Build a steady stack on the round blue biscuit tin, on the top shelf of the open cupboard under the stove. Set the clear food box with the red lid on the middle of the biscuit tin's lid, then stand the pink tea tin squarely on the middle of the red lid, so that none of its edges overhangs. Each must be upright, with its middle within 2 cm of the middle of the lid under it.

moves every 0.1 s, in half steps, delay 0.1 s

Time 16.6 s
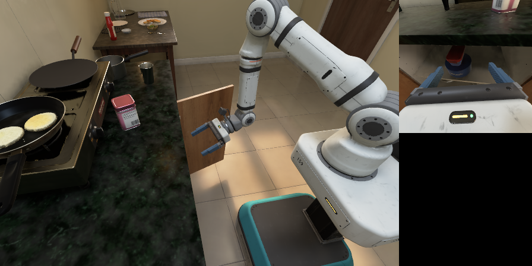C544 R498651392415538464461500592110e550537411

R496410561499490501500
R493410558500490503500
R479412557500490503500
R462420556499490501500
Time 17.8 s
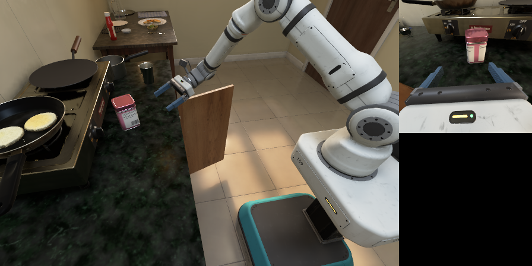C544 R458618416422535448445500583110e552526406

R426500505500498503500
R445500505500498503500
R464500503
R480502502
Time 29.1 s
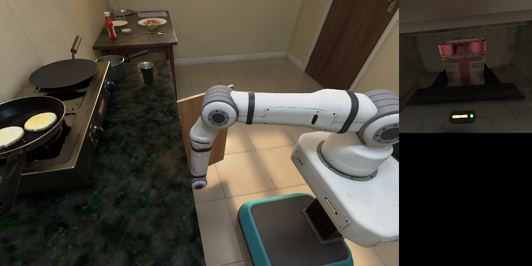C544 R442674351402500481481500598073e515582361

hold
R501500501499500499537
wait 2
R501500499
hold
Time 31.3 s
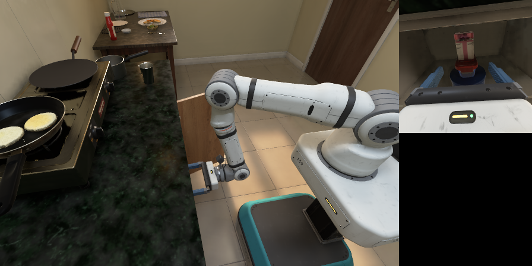C544 R487674360402509482481500598110e520579380

R514500501
hold
hold
hold
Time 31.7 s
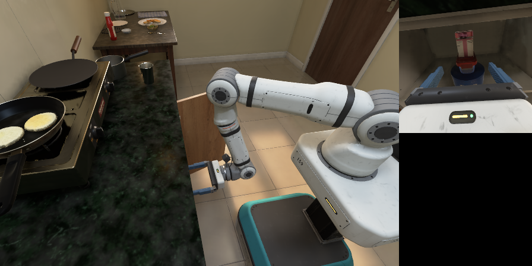C544 R491674360402510482482500598110e521579383

hold
hold
hold
hold
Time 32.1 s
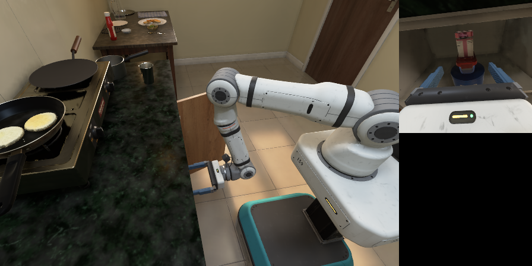C544 R491674360402510482481500598110e521579383

hold
hold
hold
hold
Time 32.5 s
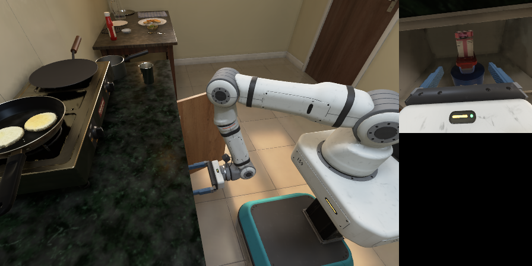C544 R491674360402510482481500598110e521579383

done
